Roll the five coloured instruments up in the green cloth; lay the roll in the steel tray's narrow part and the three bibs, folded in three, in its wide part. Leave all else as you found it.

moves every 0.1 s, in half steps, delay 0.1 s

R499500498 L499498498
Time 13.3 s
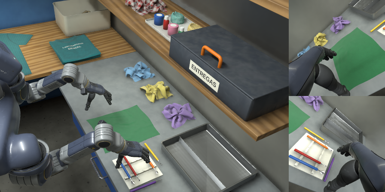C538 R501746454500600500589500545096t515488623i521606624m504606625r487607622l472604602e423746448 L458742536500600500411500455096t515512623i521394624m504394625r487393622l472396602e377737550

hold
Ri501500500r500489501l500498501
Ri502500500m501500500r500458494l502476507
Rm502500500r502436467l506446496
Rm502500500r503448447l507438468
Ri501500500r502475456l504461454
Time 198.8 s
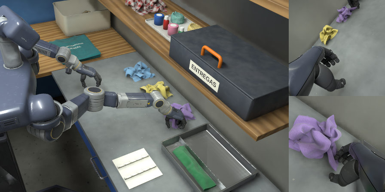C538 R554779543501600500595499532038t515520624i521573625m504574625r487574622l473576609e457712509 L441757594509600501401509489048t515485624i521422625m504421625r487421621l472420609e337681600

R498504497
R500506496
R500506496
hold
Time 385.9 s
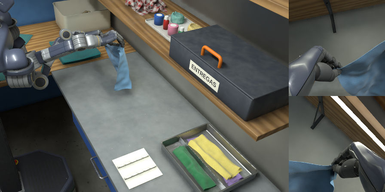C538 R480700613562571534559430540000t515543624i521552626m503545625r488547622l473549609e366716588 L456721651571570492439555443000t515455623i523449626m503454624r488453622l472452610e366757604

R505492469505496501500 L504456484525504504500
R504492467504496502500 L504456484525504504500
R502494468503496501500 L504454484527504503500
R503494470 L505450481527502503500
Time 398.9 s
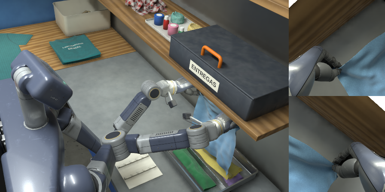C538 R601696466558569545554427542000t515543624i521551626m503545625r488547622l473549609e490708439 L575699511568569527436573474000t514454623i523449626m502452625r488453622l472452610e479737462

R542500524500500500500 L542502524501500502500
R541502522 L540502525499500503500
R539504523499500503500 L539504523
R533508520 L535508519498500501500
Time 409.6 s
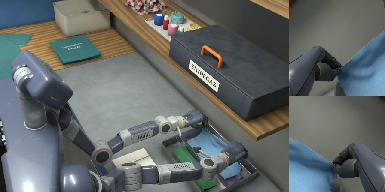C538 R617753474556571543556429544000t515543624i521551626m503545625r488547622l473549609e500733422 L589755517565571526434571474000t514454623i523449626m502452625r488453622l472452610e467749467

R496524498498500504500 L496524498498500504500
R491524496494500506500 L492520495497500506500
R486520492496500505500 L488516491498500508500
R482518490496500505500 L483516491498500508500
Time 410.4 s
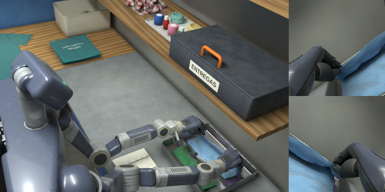C538 R613762472550577539561436547000t515544624i521552626m503545625r488547622l473549609e497734423 L584764515560577524429564472000t514454623i523449626m502452625r488453622l472452610e464751465

R479514489493500509500 L481512488496500509500
R481512488493500509500 L482510490496500509500
R483510491495500508500 L486506492498498508500
R486508492496500505500 L486504492497498506500
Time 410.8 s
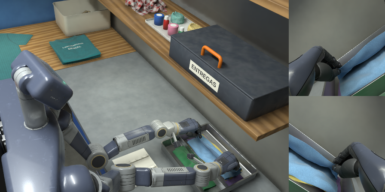C538 R608766469546581536564442550000t515544624i521552626m503545625r488547622l473549609e493735425 L581767513554581522425559470000t514454623i523449626m502452625r488453622l472452610e463752463

R489504493496500505500 L489502493499500505500
R491504496 L492502495499500505500
hold
R498500497
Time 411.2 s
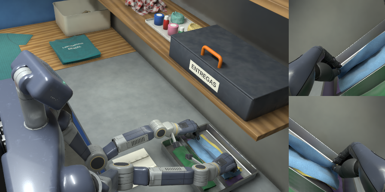C538 R606768468543584534566445551000t515544624i521552626m503545625r488547622l473549609e492735425 L578768512550584521422554468000t514454623i523449626m502452625r488453622l472452610e462752461

hold
hold
Rt504527486i498481491 Ll500499500
Rt502517492i499490496m501500498r499504500l498505501 L497500499t503485492i497511495m502503497r499496500l499495500
R497498499t500496499i500504499m501513501r498514501l498514501 Lt502506499i499494500m502490500r498486501l499485501
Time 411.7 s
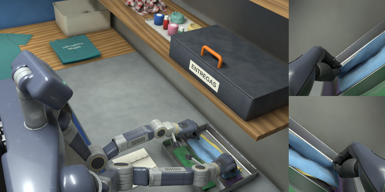C538 R606768468543584534566445551000t515544624i522552626m503545625r488547622l473549609e492735425 L578768512550584520422554468000t514454623i523449626m502452625r488453622l472451610e462752461

Rt500482501i499515500m500519501r498522502l499520500 Lt501522502i499486499m501485500r499482501l500477501
Rt500479501i499517499m501524503r500516500l501518499 Lt501523502i499483500m501485500r500482500l501483500
Rt500480502i499515499m501517500r502507499 Lt501521502i498484499m501486500r501489499l501492499
Rt500492500i500507499m501507499r502504498 Lt500508500i499492500m501492500l501497499
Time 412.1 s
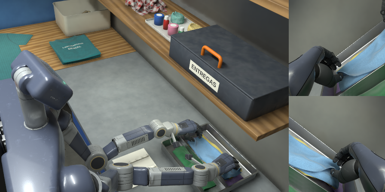C538 R606768468543584534566445551023t515528624i521566626m503567626r486567623l472569609e492735425 L578768512550584520422554468021t515472624i522435626m503436625r487434622l472430610e462752461

Rt500498500i500501500 Lt500501500i500498500
Rt500501500m500499500 Li500501500
R496498498 L496498498i500501500
hold
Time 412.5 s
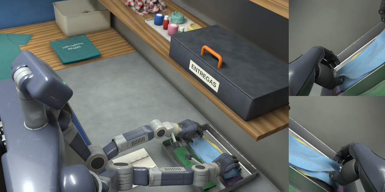C538 R606768468543584534566445551031t515524624i521570625m504570625r488570621l472572609e491735425 L578768512550584521422554468030t515476624i521431625m504430625r487430621l472428610e462752461

R496498498 L496498498
R496498498 L495498496
R494498497 L495498496
R494498497 L494498497
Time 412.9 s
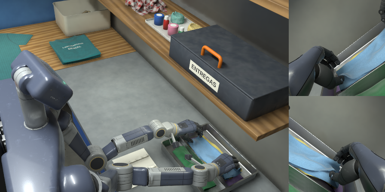C538 R605768467543584534566445551031t515524624i521569625m504570625r488570621l472572609e491735425 L578768511550584520422554468030t515476624i521431625m504430625r487430621l473428610e462753461

R494498497 L494498497
R492496495 L492496495
R490494494 L490492494e496500493
R486492492 L487492494e496502493
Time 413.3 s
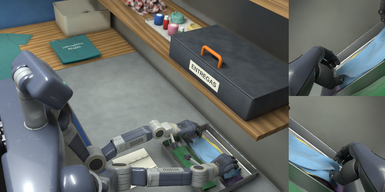C538 R604767467543584534566445551031t515524624i521569625m504570625r488570621l472572609e489736425 L576768510550584521422554468030t515476624i521431625m504430625r487430621l473428610e460753460

R485488490498500501500 L483488491e494502494
R482484490498500504500 L482482490499502503500e496502493
R483470487498500504500 L481472491498500504500e500500496
R482462485498500504500 L479462492498500504500e501500497
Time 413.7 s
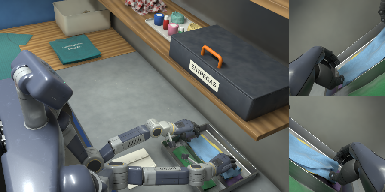C538 R601765465542585533567447552031t515524624i521569625m504570625r488570621l472572609e487735426 L573765509549585520421553468030t515476624i521431625m504430625r487430621l473428610e459754459

R481452483498500504500 L476452491499500505500
R477446481498500504500e491476519 L473446490
R473442479e489476521 L470440488
R471440478e486482515 L466440485
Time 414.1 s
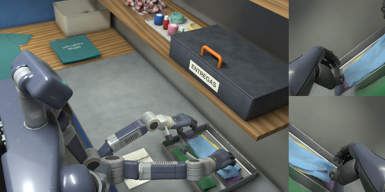C538 R596754461540586531568450553031t515524624i521569625m504570625r488570621l472572609e484732430 L568754507547586519420551468030t515476624i521431625m504430625r487430621l472428610e459754457

R469442474e484488512 L463442485
R469446474501500497500e485490509 L463446485501500497500
R472456477502498496500e485496506 L467456487
R477466481502498496500e490498503 L472466489502500496500
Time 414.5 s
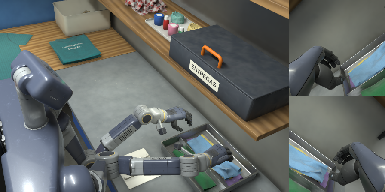C538 R590742456541586531568448553031t515524624i521569625m504570625r488570621l472572609e479729433 L560742504548586519421552468030t515476624i521431625m504430625r487430621l472428610e458755456

R483478487 L482478492
R490486492 L488488495
R495494496 L494494497
hold
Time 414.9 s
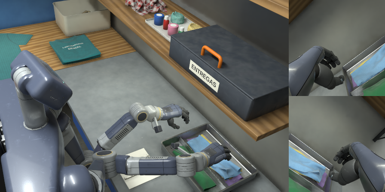C538 R587737453542585532567447553031t515524624i521569625m504570625r488570621l472572609e477729434 L556738503549585520421553468030t515476624i521431625m504430625r487430621l472428610e456756455

L499498498
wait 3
R489492490502502499500t500492500i500509500m500509500r500509500l500508500 L487494498t500509500i500491500m500491500r500491500l500491500
R481488479502504499500t500483500i500517500m500515500r500517500l500517500 L475488496499498498500t500518500i500483500m500484500r501487501l500482500
R472484468500504500500t500477500i500523500m500522500r500517501l500522498 L460482496499496498500t500524500i500477500m500482501r501480501l500478497
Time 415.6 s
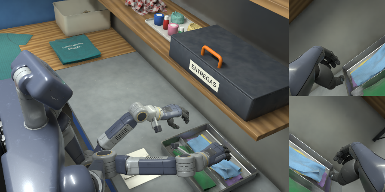C538 R585737452542585532567447552038t515520624i521574625m504574625r488575621l472576609e475729434 L555737502549585520422553468038t515480624i521426625m504426625r487426622l472423610e455756455

R467482459500506500500t500482500m500517500r500516500 L452478498500496500500i500483500m500483500r500484500
R466480455502506499500r500510500e479502501 L451480499502496499500r500488499
R468482454502506499500l500502499e482500501 L449482500502496499500
R469484456500506500500e485504498 L448484503500496500500
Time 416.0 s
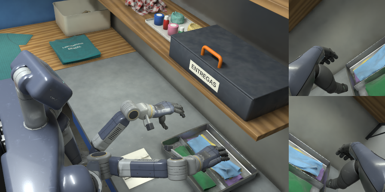C538 R579733443544584531569446548079t515500625i521594625m504594625r488593622l472595607e471730433 L544733502550584522423554466079t515500624i521406625m504407625r488407622l473406608e450759455

R470488453500506500500e486506496 L449486505500496500500
R470488453502506499500e488506495 L449486505502496499500
R470488450501506497500l501500500e491508496 L449488505501496497500
R472488449499506498500 L450490506501496497500
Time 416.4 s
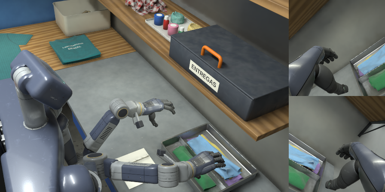C538 R572730433547583530571445544080t515499625i521594625m504594625r488594622l472595607e467732432 L533730504550583524425555464080t515501624i521406625m504406625r488406622l473406607e445761456

R475490450502506499500 L449490507
R477492449502506499500 L448490510500496500500
R478492448502506499500 L451492511502496499500
R481494453502506499500 L458494511
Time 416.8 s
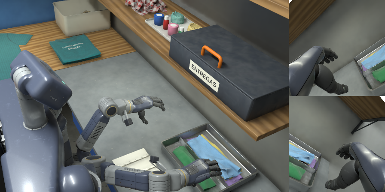C538 R567728422549583528572444541080t515499625i521594625m504594625r488594622l473595607e467734431 L522728506550583526427556462080t515501624i521406625m504406625r488406622l473406607e439763457

R484496461499504498500e505502497 L464496510501498497500
R490498471499504498500 L472496507
R492498479 L480498505
L489500502
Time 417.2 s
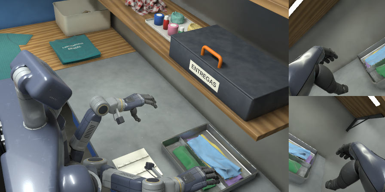C538 R564727414551582526572443538080t515499625i521594625m504594625r488594622l473595607e468735430 L515727508551582527428558461080t515501624i521406625m504406625r488406622l473406607e435764458

R498498497
R499498498
hold
hold
